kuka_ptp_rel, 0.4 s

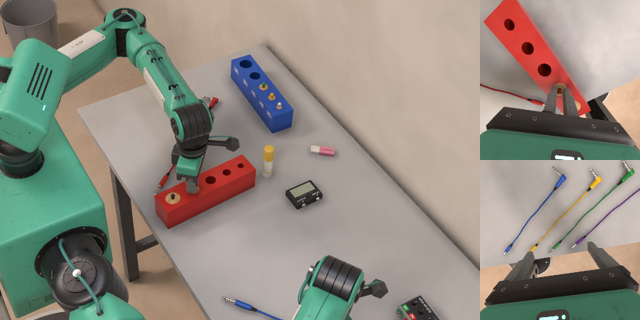R joints 104 88 -92 120 -84 100 -148, 425 -474 965, 0 0 -100, 0 -100 0, 110. L joints 85 28 -87 123 87 -93 54, 424 49 880, -1 0 -100, -65 -76 1, 13. Torso joints 543. Base. Camera -81 -957 2205, 36 57 -74, 87 -50 4

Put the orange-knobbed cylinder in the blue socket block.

L: PTP_REL {A1 0.93, A2 -0.07, A3 0.93, A4 0.09, A5 1.42, A6 -0.72, A7 0.18}
L: GRIP(0.0)
